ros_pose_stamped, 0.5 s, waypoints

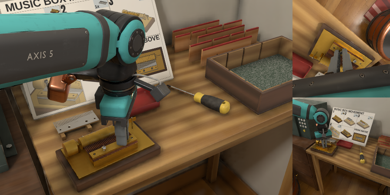R 679 97 69, 0 0 -100, -88 -48 0, 8. Camera 305 -272 524, 64 52 -56, 62 -78 -2
pose: {position: {x: 0.6794, y: 0.0972, z: 0.0686}, orientation: {x: -0.861, y: 0.508, z: 0.000, w: 0.002}}
gripper: {position: 0.0079}

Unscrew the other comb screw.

pose: {position: {x: 0.6799, y: 0.0976, z: 0.0680}, orientation: {x: -0.979, y: 0.203, z: 0.000, w: 0.003}}
gripper: {position: 0.0234}
